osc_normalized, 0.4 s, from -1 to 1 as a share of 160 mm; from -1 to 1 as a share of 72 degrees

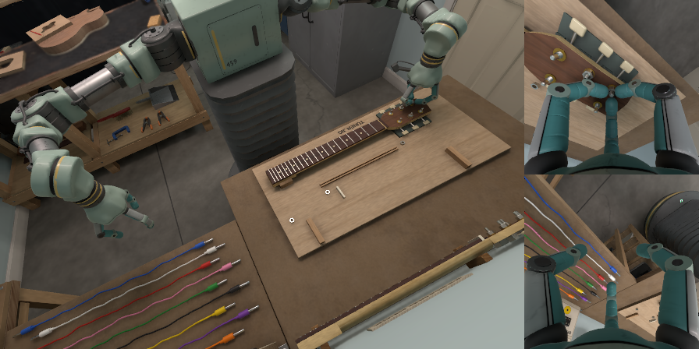R 420 -483 165, 0 0 -100, -36 93 0, 80, tips 0 -48 147, 42 24 147, -42 24 147. L 387 477 55, 2 -5 -100, -92 39 -4, 13, tips 0 14 132, 13 -7 132, -12 -7 133. Base. Camera 825 -177 739, -53 9 -84, 41 90 -16

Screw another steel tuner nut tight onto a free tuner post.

[0.000, 0.000, 0.000, 0.000, 0.000, 0.000, -0.12, 0.000, 0.000, 0.000, 0.000, 0.000, 0.000, 0.000, 0.000, 0.000, -0.001, 0.000, -0.017, 0.001, 0.000, 0.017, 1.00, 0.000, -0.022, 0.000, -0.029, 0.016, 0.001, 0.021, 0.012, -0.002, 0.000, 0.000, 0.000]
